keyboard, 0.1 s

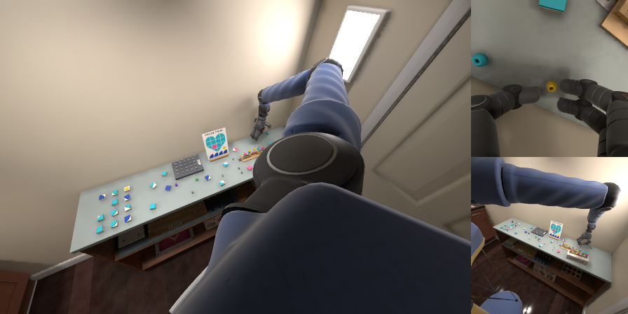R 172 853 974, -8 100 2, -60 -3 -80, 24, tips 0 -24 159, 15 22 160, -15 22 160. Base. Head -58 48. Camera 879, 0 75 66, 100 0 0

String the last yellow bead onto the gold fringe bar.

> f7
